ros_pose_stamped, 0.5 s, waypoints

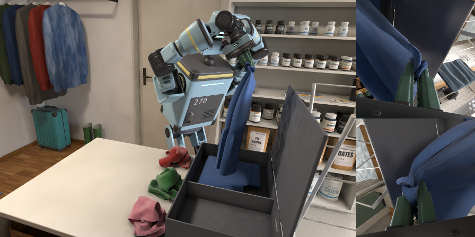R 578 -184 1343, 50 30 -81, -62 -53 -57, 7. L 492 -83 1343, 63 9 -77, 62 54 57, 7. Base. Camera 1217 -910 1467, -79 50 -35, 52 85 4
right_pose: {position: {x: 0.5778, y: -0.1845, z: 1.3426}, orientation: {x: -0.859, y: 0.411, z: -0.167, w: 0.255}}
right_gripper: {position: 0.0071}
left_pose: {position: {x: 0.4916, y: -0.0828, z: 1.3428}, orientation: {x: 0.440, y: 0.832, z: 0.196, w: 0.275}}
left_gripper: {position: 0.0066}
base: {forward: 0.0000, left: 0.0000, turn_left: 0.000}

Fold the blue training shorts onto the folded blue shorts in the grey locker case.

right_pose: {position: {x: 0.5777, y: -0.1848, z: 1.3426}, orientation: {x: -0.859, y: 0.411, z: -0.167, w: 0.255}}
right_gripper: {position: 0.0048}
left_pose: {position: {x: 0.4915, y: -0.0832, z: 1.3429}, orientation: {x: 0.440, y: 0.832, z: 0.196, w: 0.275}}
left_gripper: {position: 0.0059}
base: {forward: -0.0001, left: -0.0001, turn_left: 0.000}
